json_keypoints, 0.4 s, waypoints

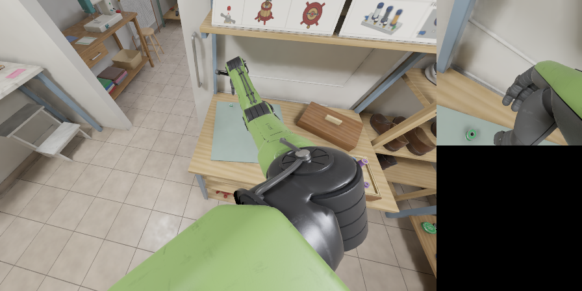R 633 -542 998, -1 -2 -100, 60 -80 1, 39, tips 15 20 124, 24 74 125, 6 74 125, -10 40 66. Base. Camera 105 -41 1546, 43 -31 -85, -59 -81 0
{"arm": {"points": [634.4, -539.4, 1117.8, 615.5, -518.6, 997.5, 650.5, -565.7, 998.2], "thumb": [15.1, 20.0, 124.2], "index": [24.1, 73.7, 125.1], "middle": [6.5, 73.7, 125.2], "ring": [-9.8, 40.2, 65.9]}, "base": [0.0, 0.0, 0.000]}

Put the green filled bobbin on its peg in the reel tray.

{"arm": {"points": [635.3, -539.6, 1114.0, 616.0, -518.6, 993.7, 651.4, -566.0, 994.3], "thumb": [15.1, 19.7, 124.2], "index": [24.7, 73.6, 125.2], "middle": [6.4, 74.1, 125.1], "ring": [-9.8, 40.2, 65.7]}}
